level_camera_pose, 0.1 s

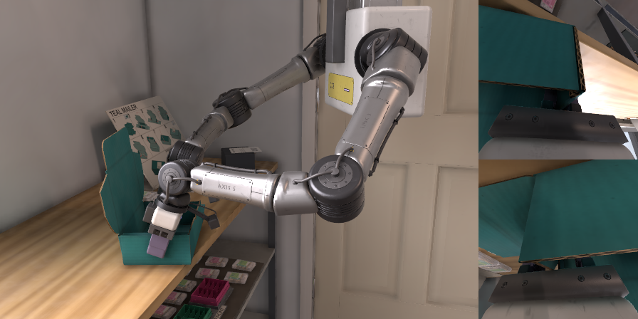R -198 458 1144, -31 95 1, -2 0 -100, 44. L -190 443 919, -34 94 -3, -3 -4 -100, 9. Base. Camera 483, -1 26 97, 100 2 0
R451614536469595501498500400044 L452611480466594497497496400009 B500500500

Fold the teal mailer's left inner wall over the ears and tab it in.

R451615536467595501497500400044 L453614480466594494497493400000
